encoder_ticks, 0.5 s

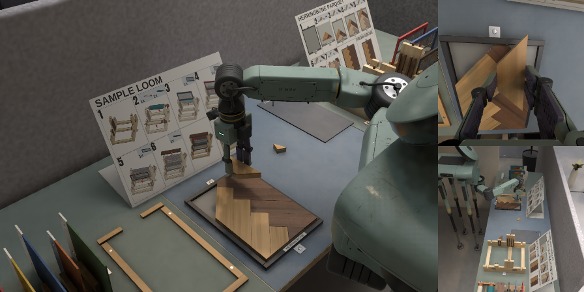R joints 69 112 -80 111 -66 96 42, 643 -83 918, -6 -7 -100, 5 -100 6, 43. Torso joints 585. Base. Camera 16 565 1677, 58 -54 -62, -68 -73 0
2829,3323,1136,3313,1295,3140,2526,43,585,0,0,2048

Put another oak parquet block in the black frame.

2670,3318,1082,3299,1290,3122,3136,34,585,0,0,2048
